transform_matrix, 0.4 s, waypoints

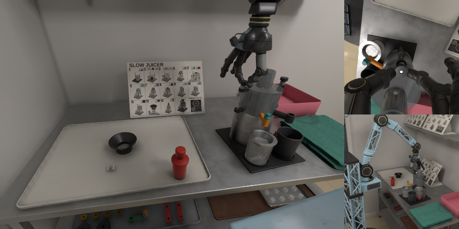R 600 -103 290, 1 -1 -100, 99 11 0, 19, tips 0 -23 175, 30 96 176, 0 19 177, -30 106 171. Camera 83 333 500, 83 -24 -51, -28 -96 1
matrix: -0.109 0.994 0.006 0.600 0.994 0.109 -0.009 -0.103 -0.010 0.005 -1.000 0.290; gripper: 0.019; thumb: 0.000 -0.023 0.175; index: 0.030 0.096 0.176; middle: 0.000 0.019 0.177; ring: -0.030 0.106 0.171

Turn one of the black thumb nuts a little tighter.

matrix: 0.057 0.998 0.004 0.600 0.998 -0.057 -0.010 -0.098 -0.010 0.005 -1.000 0.290; gripper: 0.003; thumb: 0.000 -0.002 0.166; index: 0.030 0.094 0.176; middle: 0.000 -0.012 0.162; ring: -0.030 0.108 0.170
